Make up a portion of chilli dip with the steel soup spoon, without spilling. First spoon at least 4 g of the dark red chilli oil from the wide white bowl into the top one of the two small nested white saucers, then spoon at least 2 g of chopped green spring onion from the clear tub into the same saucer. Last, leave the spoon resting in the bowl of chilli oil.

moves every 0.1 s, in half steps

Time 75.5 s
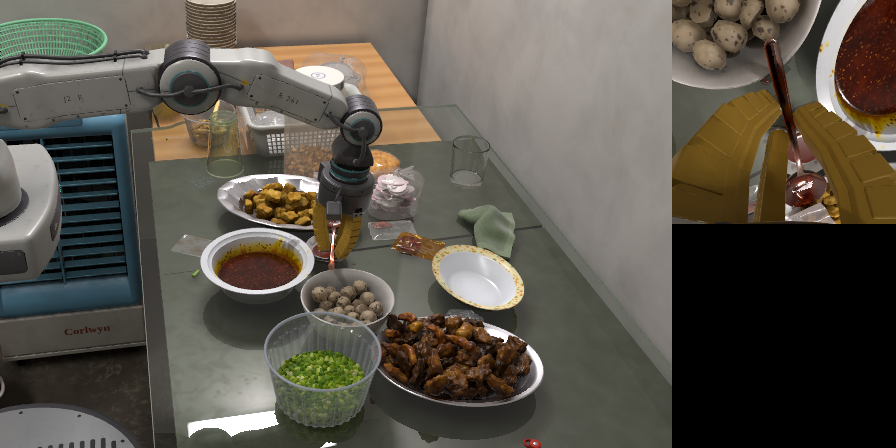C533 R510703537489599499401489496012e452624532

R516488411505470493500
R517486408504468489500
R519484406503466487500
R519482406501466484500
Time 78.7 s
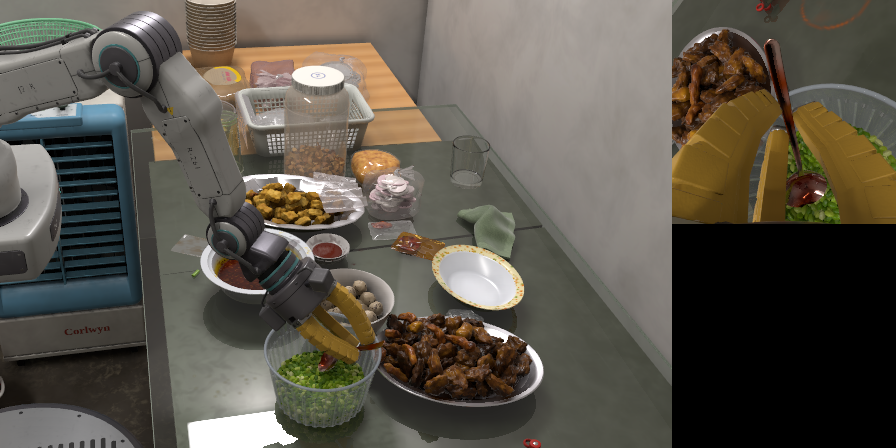C533 R518699471574563475455517412012e442602497

R499540506499496504500
R498532509500496508500
R490526510503496516500
R484522510505498522500
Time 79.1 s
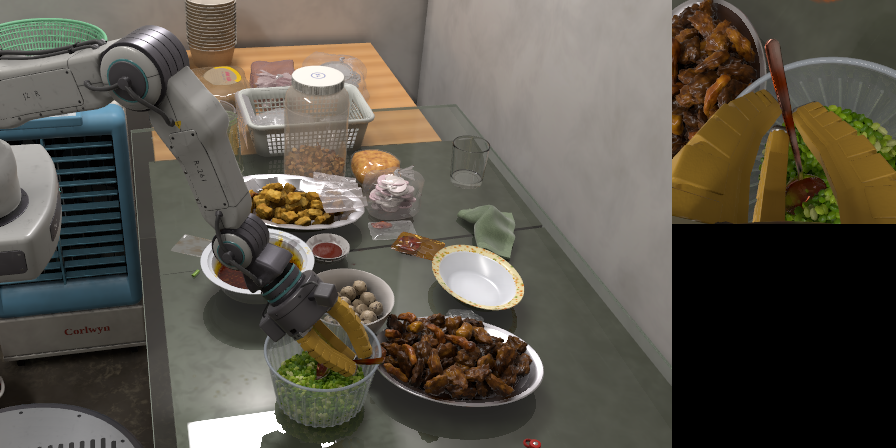C533 R517706473569569477456514411012e444606497

R479516507506500519500
R476512503505500515500
R473510500505502513500
R474508495504502511500
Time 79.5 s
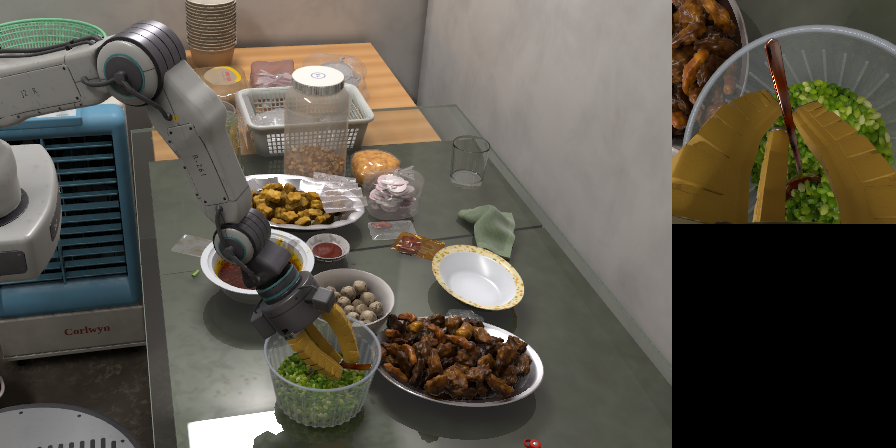C533 R512709473560577480454512412012e444604496

R481502490504502511500
R489494486504504511500
R497482486507504515500
R503474487511506520500
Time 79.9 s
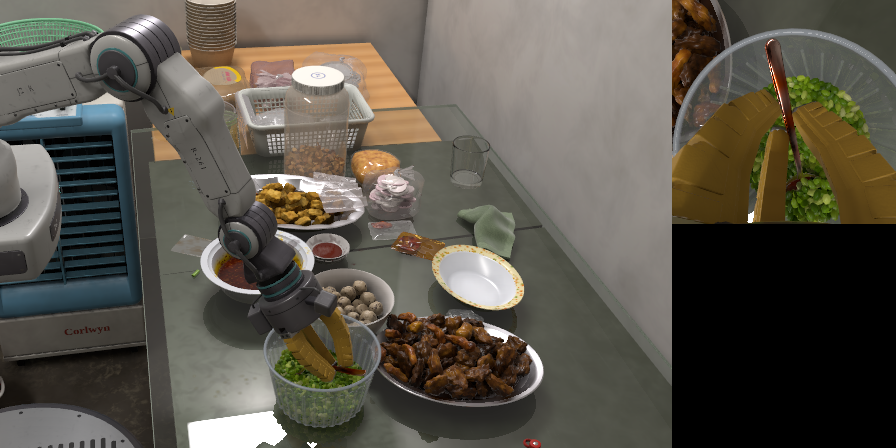C533 R510707471553583481451511414012e442602495

R503472487515512523500
R501470485518520525500
R497470484518522525500
R495474487518522525500
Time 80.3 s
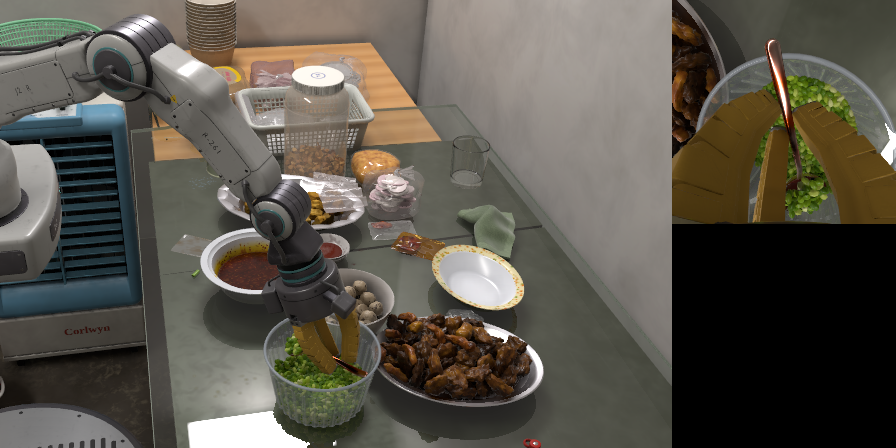C533 R510700467532594487437512424012e441602494

R496478489515520523500
R496482491513518522500
R494488493510514516500
R495492495506510511500
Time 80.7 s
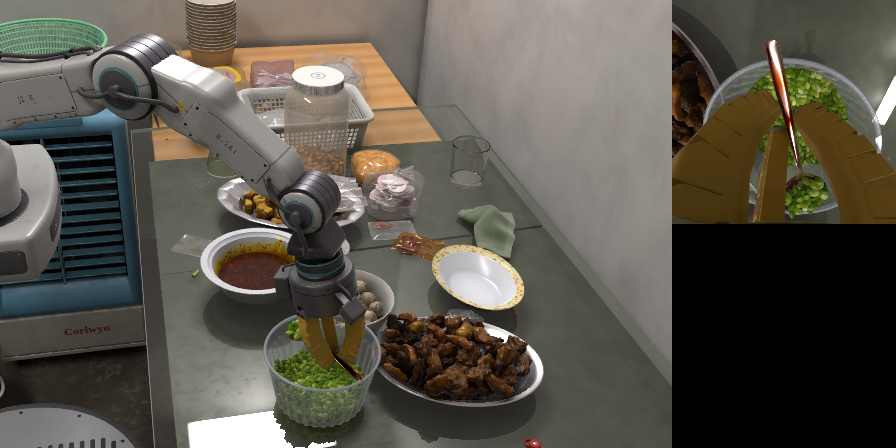C533 R509697465518598493426508433012e443607492

hold
hold
hold
hold
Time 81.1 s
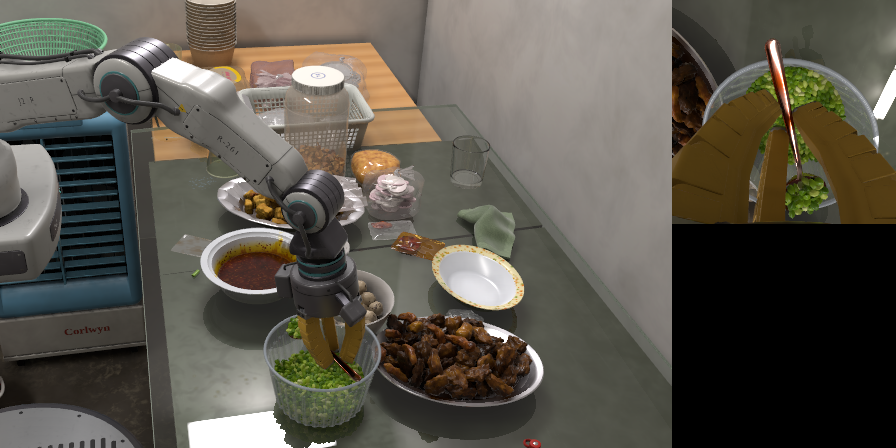C533 R509697465516598493425508434012e443608492

hold
hold
hold
hold
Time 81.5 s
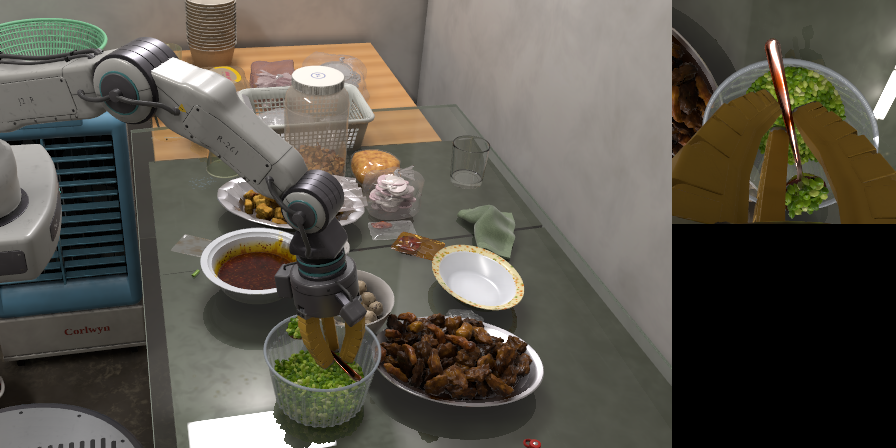C533 R509697465517598493425508434012e443608492

hold
hold
hold
hold
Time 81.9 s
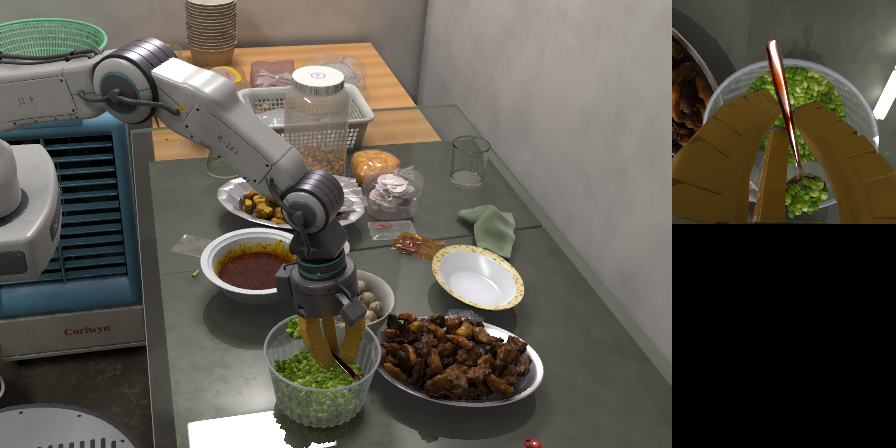C533 R509697465517598493425508434012e443608492

hold
hold
hold
hold
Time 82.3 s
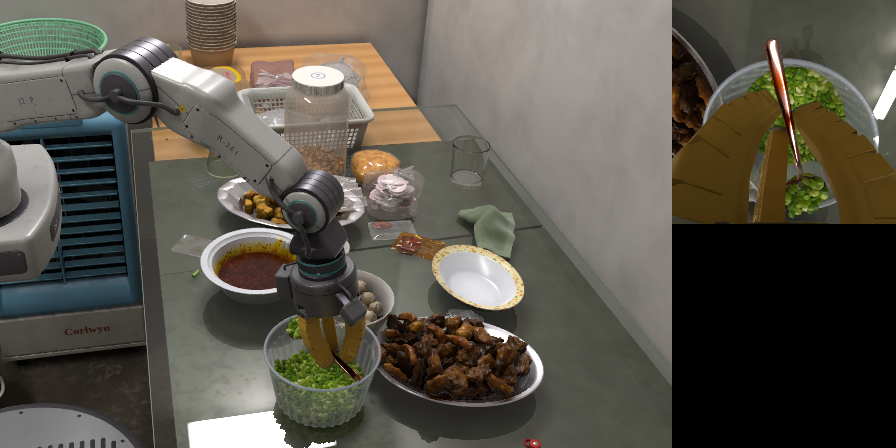C533 R509697465517598493425508434012e443608492

hold
hold
hold
hold
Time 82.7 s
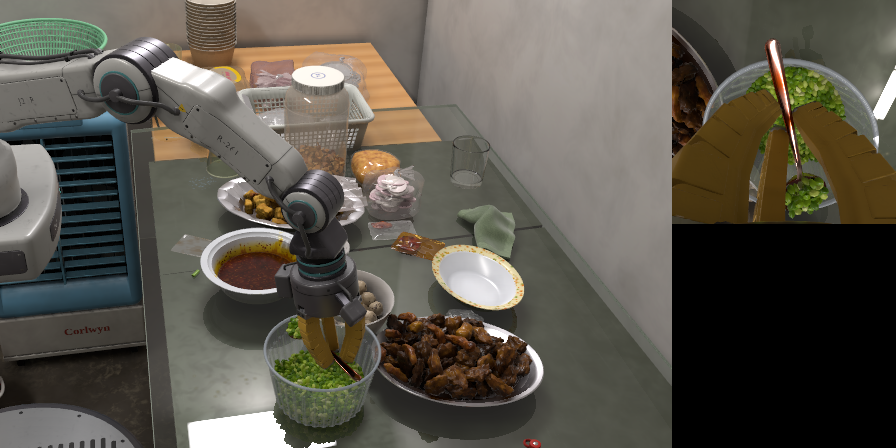C533 R509697465517598493425508434012e443608492

R496498501502506500500
R492494502502512500500
R491492504504516499500
R488490509504522501500
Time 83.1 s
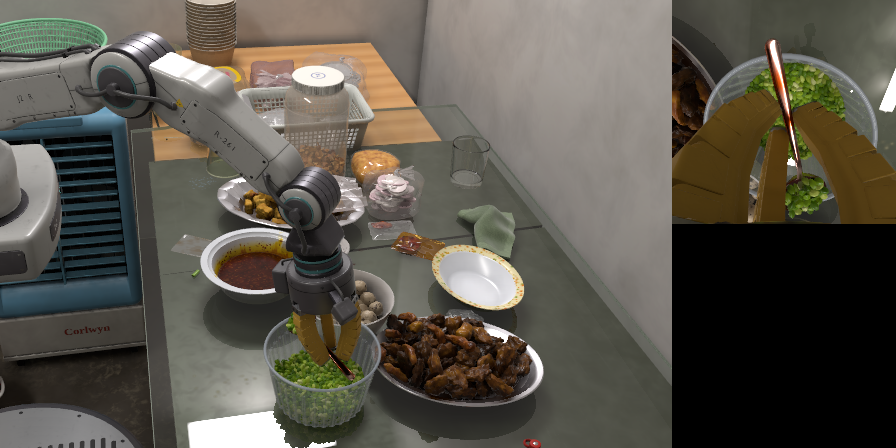C533 R508696466516598494419509442012e443606492

R485490517506528501500
R485488526506532499500
R484492540506534499500
R485494552508534500500
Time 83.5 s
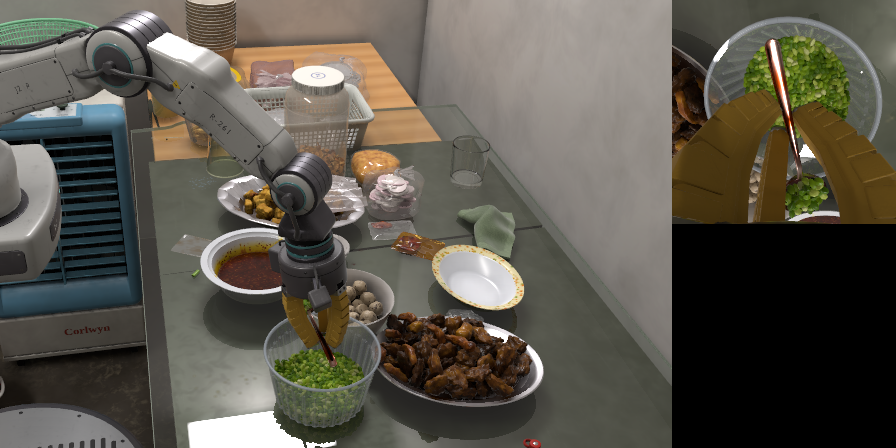C533 R504694473515599494408512464012e441601495

R488496566508532500500
R492498577506526501500
R496500585507520503500
R499500588507518503500
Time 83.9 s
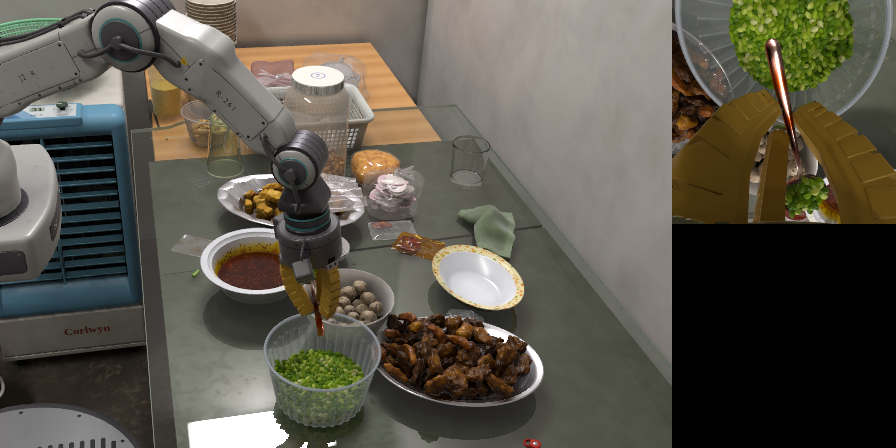C533 R503694489513599497402513483012e441596503

R499500592504514501500
R500502594504512501500
R502504596504512501500
R502504596504512501500
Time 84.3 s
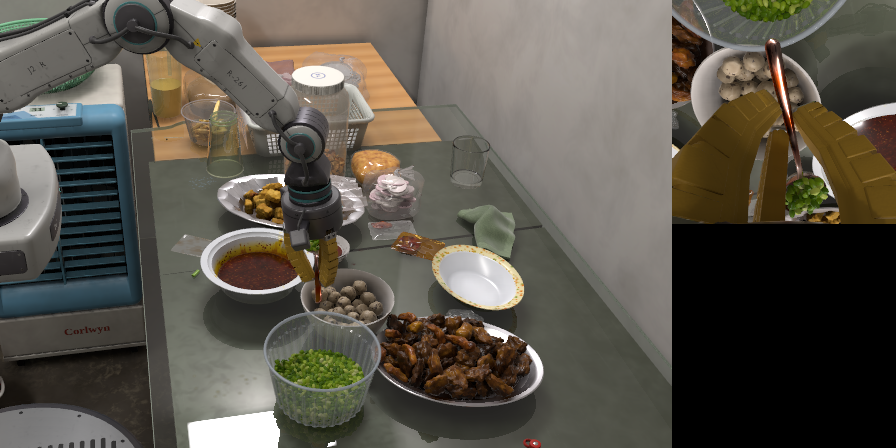C533 R503694510513599499401513493012e442594514

R505504597504508499500
R509506596504504499500
R514508593502494502500
R519510588500486500500
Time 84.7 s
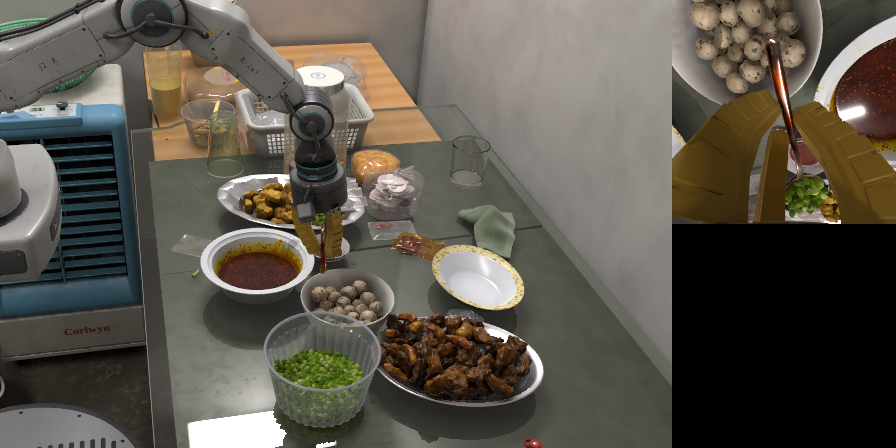C533 R506696530512599501401512493012e444596525

R520514582500482500500
R522518575500480498500
R523524560500480498500
R527532547499480496500
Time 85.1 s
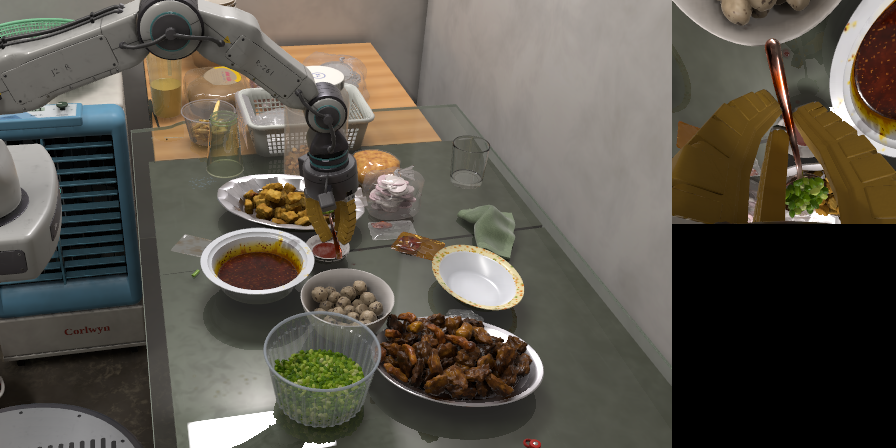C533 R511701545513599502403513478012e447604534

R531536532500478492500
R535540521499476488500
R536540515498472482500
R534540515497470478500
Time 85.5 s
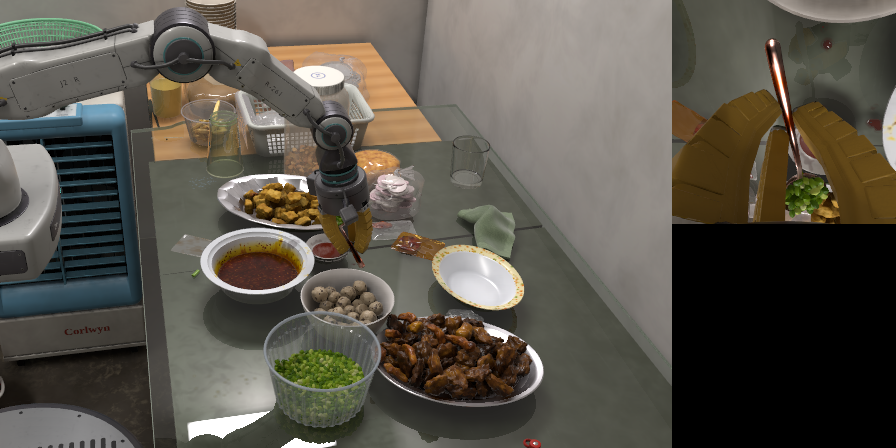C533 R518709550521598504410520462012e449614537

R530534514497470476500
R527526513497470476500
R521508512496472474500
R515494511496474472500
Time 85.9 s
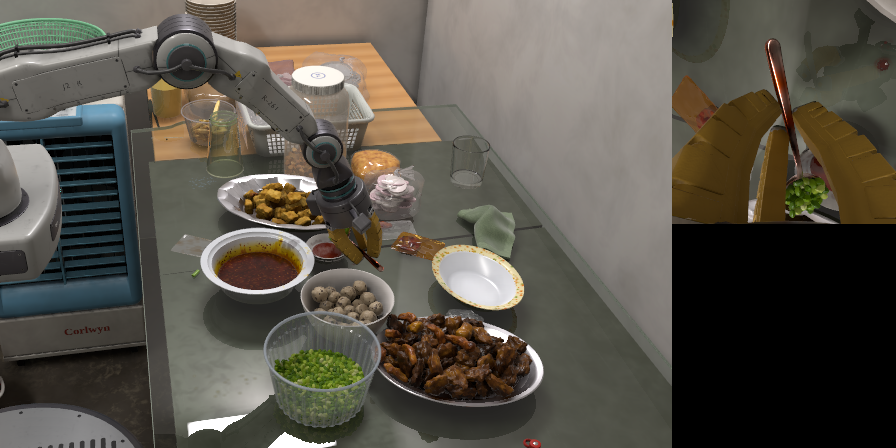C533 R524714553539592508428536441012e450617538

R510486510496476470500
R508484509495478468500
R504482507495480468500
R502480508495482468500
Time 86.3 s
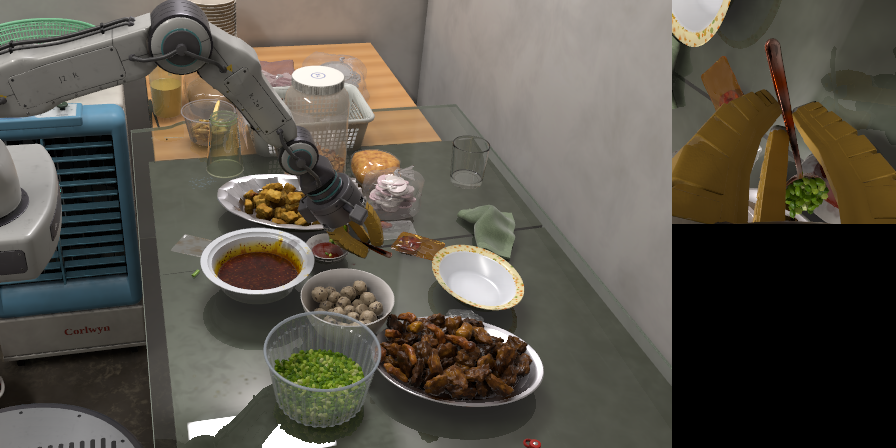C533 R525711555557581512449547428012e448611538

R502478508495484466500
R499478506494484464500
R495478507494484464500
R493476508494486464500
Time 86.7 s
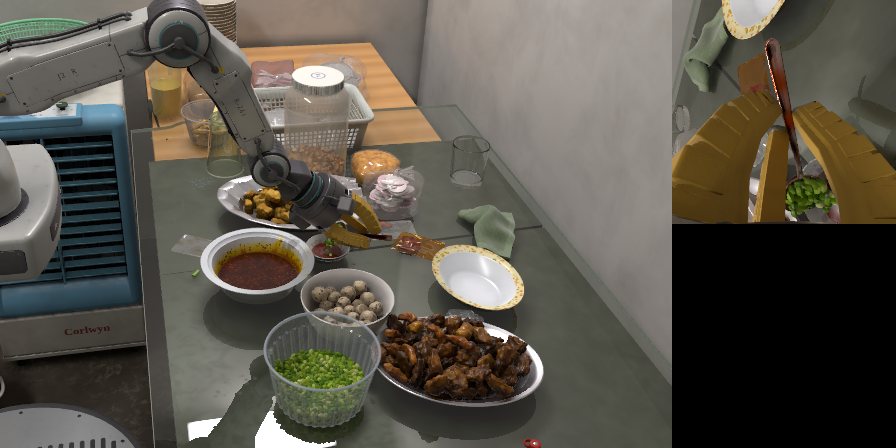C533 R525707556573566516469554422012e448609539

R491476506494488464500
R489478504492488465500
R487480505492488465500
R485480505492490465500
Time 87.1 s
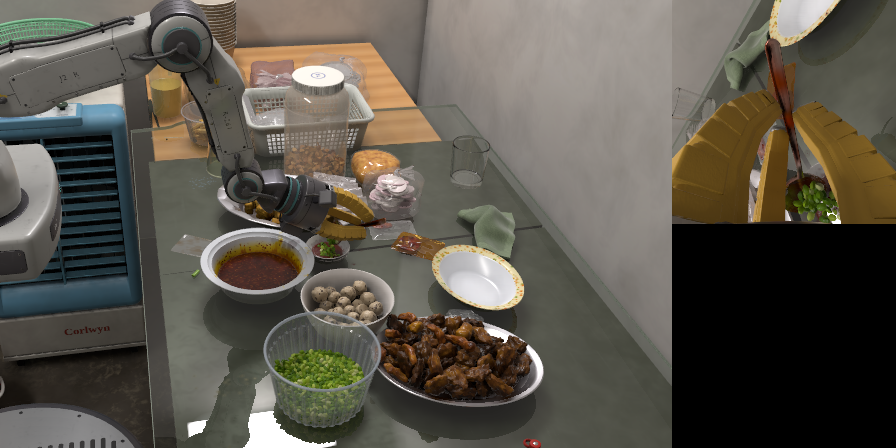C533 R522702558588544521493554416012e448611540

R484482503492492465500
R484484501493494467500
R484486501494494473500
R486488501495496477500
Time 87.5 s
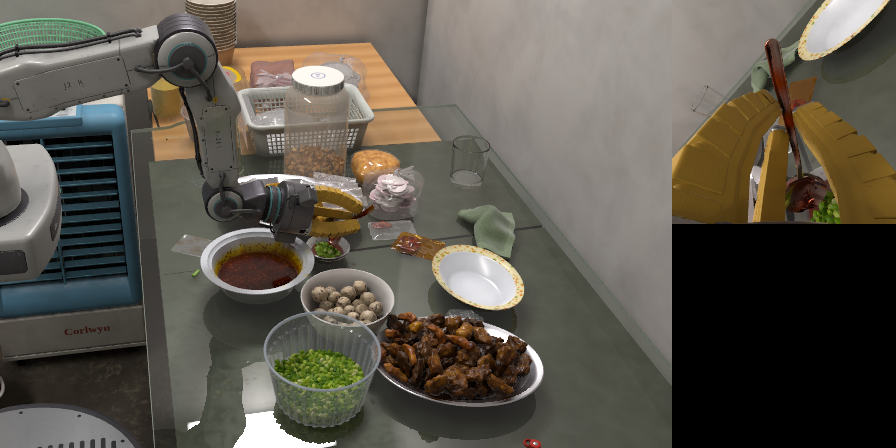C533 R519698559594524523509549413012e450618541

R490490500498498482500
R494494499499498488500
hold
R498500498500500498500
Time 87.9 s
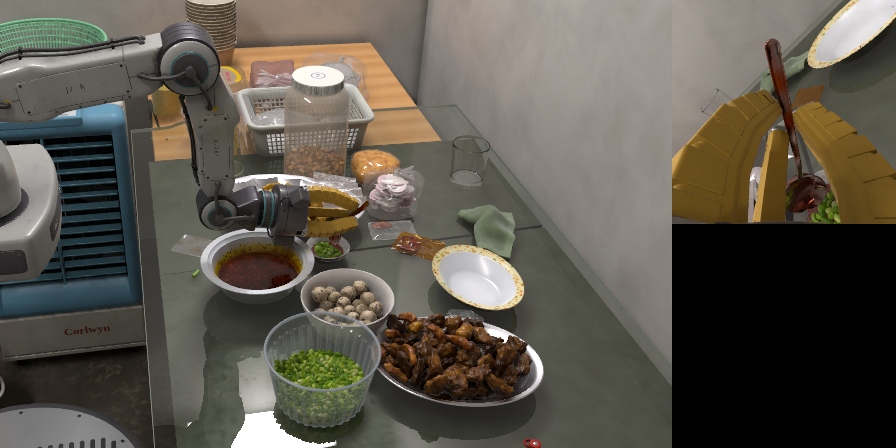C533 R517697559596517524513547413012e450621542

hold
hold
hold
hold
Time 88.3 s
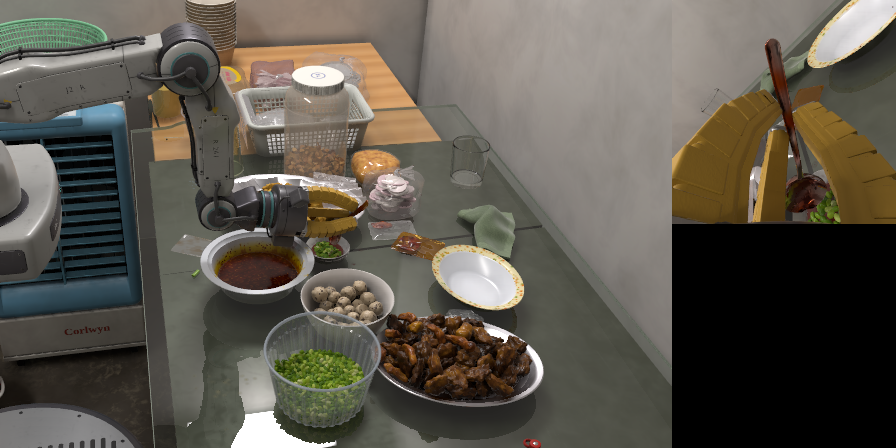C533 R517698559596517524513547413012e450621542

hold
hold
hold
hold
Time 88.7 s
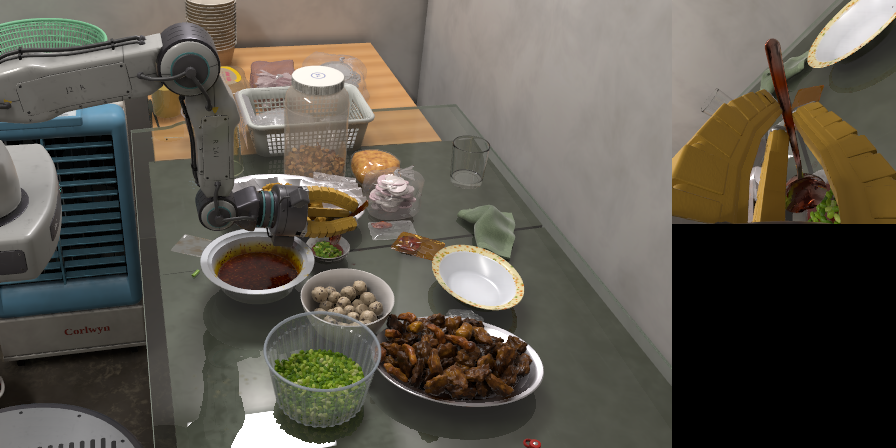C533 R517697559596517524513547413012e450621542

hold
hold
hold
hold
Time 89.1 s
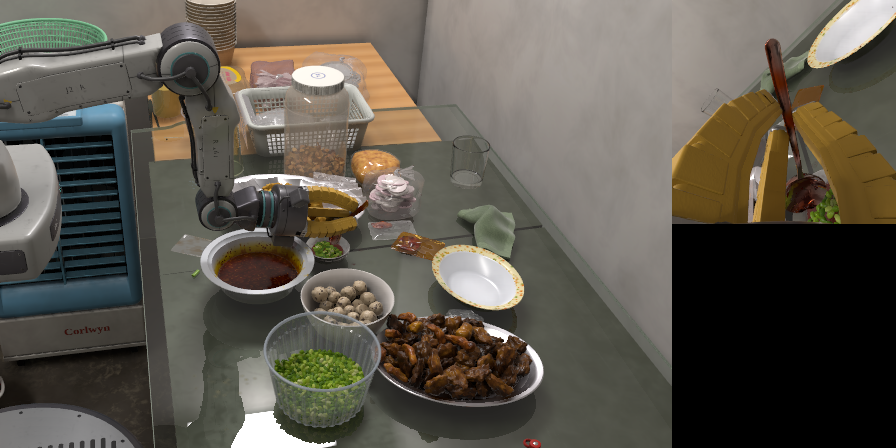C533 R517697559596517524513547413012e450621542

hold
hold
hold
hold
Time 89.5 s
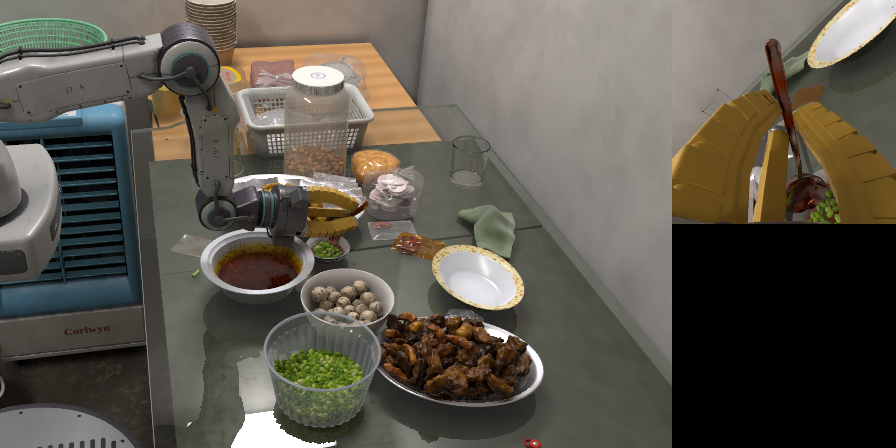C533 R517697559596517524513547413012e450621542

hold
hold
hold
hold
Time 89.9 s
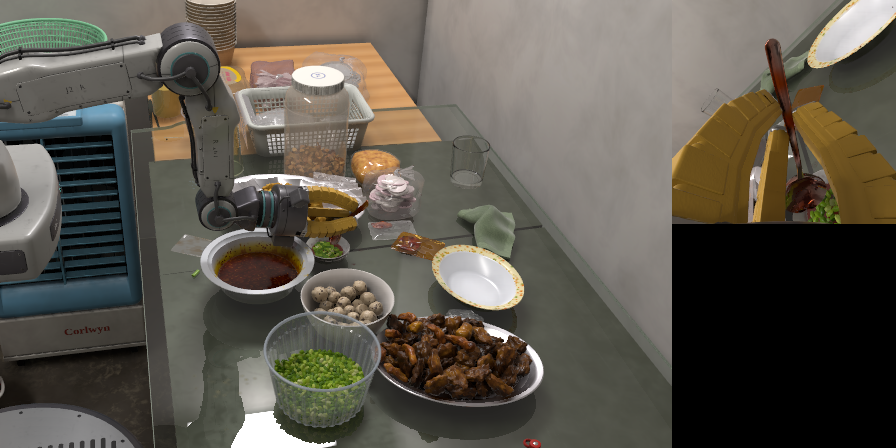C533 R517697559596517524513547413012e450621542

hold
hold
hold
hold
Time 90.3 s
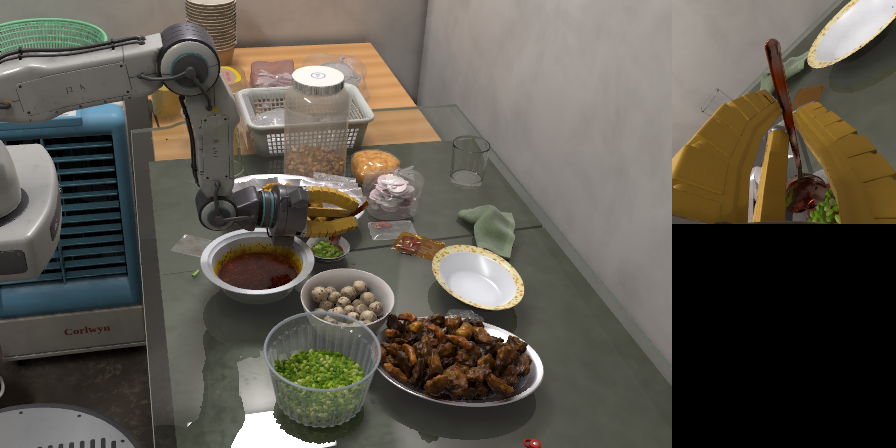C533 R517697559596517524513547413012e450621542

hold
hold
hold
hold
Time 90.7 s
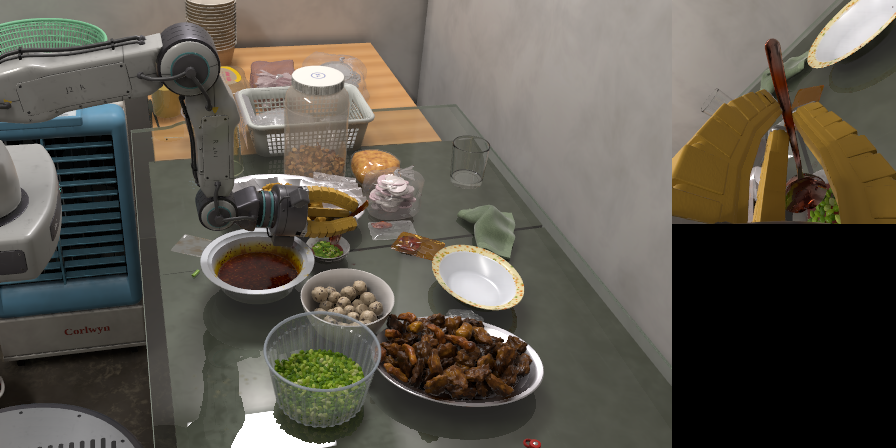C533 R517697559596517524513547413012e450621542

hold
hold
hold
hold
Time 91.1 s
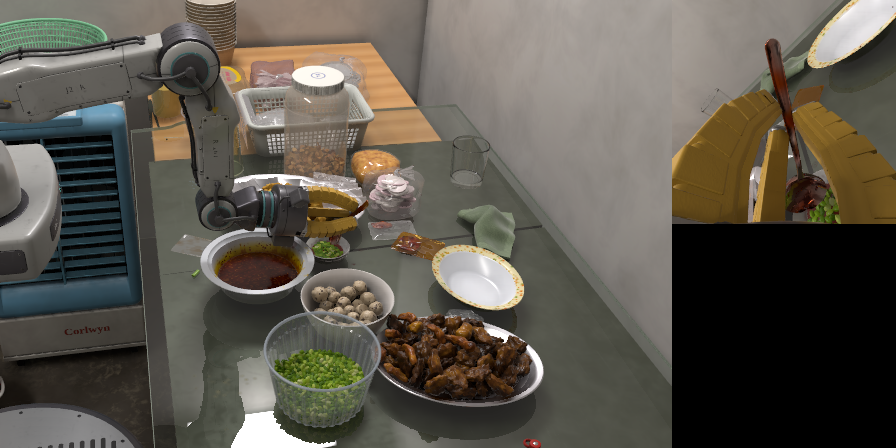C533 R517697559596517524513547413012e450621542

hold
hold
hold
hold
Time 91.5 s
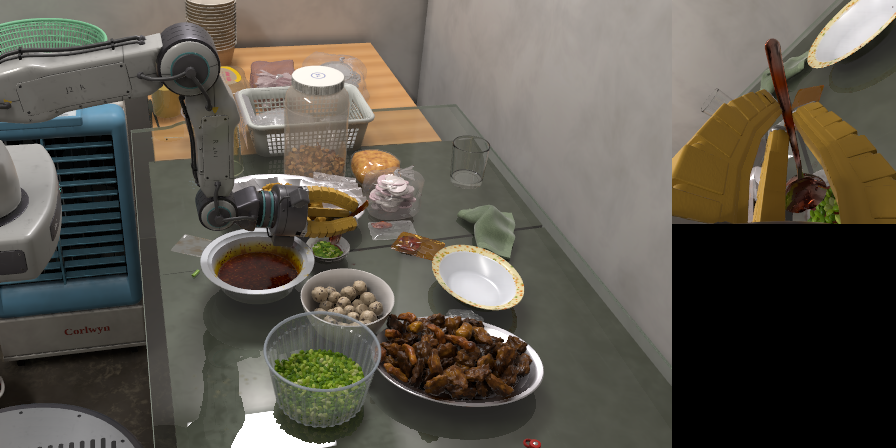C533 R517697559596517524513547413012e450621542

hold
hold
hold
R503502497506502507500
